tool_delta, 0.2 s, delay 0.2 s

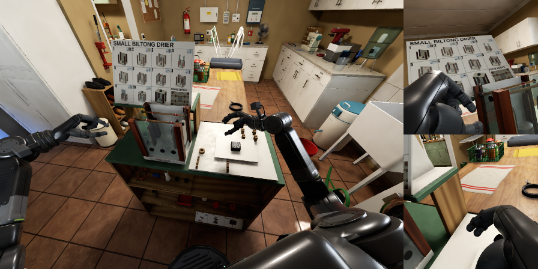R 116 400 492, -73 68 7, 3 -7 100, 66, tips 15 6 124, 24 87 126, 7 87 126, -10 40 66, -21 39 60. L -382 339 404, 73 56 38, -17 70 -69, 7, tips 15 -31 125, 16 -61 125, 7 -44 74, -10 -41 66, -22 -40 59. Base. Head -20 42. Camera 576, 0 67 74, 100 0 0

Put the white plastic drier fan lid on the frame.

R402497489497488513500t500500500i500500500m500500500r500500499l500500500 L500500500500500500501t500500500i500500500m500500499r500500500l500500500 B500500500 E501500
